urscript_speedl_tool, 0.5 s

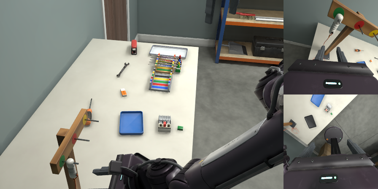R 238 298 832, 0 100 0, 75 0 67, 110. L -112 583 447, -78 51 36, 20 -34 92, 39. Camera 1657, 0 58 81, 100 0 0

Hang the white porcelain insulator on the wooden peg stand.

speedl(in_tool([0.000, 0.001, 0.000, 0.00, 0.00, 0.00]), a=5) # right
rq_move(0) # right
speedl(in_tool([0.099, 0.003, -0.078, -0.07, 0.58, 0.73]), a=5) # left
rq_move(165) # left
